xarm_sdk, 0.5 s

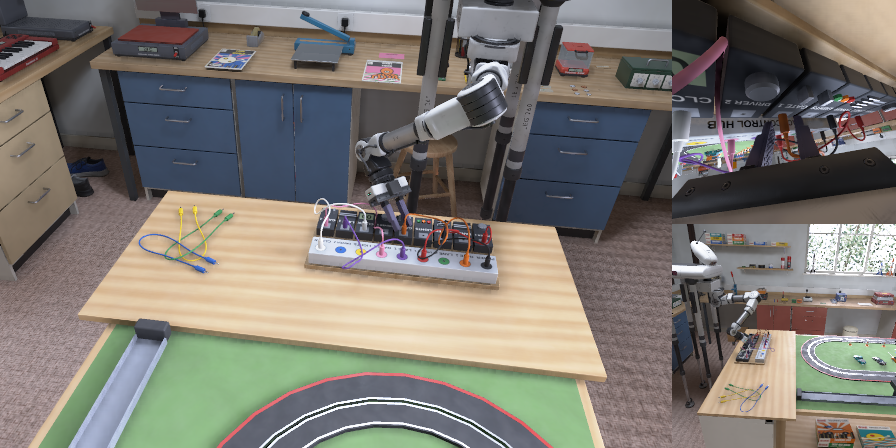R 580 -191 63, 57 49 -66, -65 76 1, 28. Base. Camera 1749 -200 890, -80 -12 -58, -16 99 2
arm.set_servo_cartesian([579.9, -191.2, 63.4, 179.3, 48.5, -140.0])
arm.set_gripper_position(214)
base.move(0.0, 0.0, 0.0)

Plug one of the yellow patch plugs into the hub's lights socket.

arm.set_servo_cartesian([568.7, -230.4, 157.2, 179.2, 28.6, -140.7])
base.move(-0.1, -0.2, 0.0)
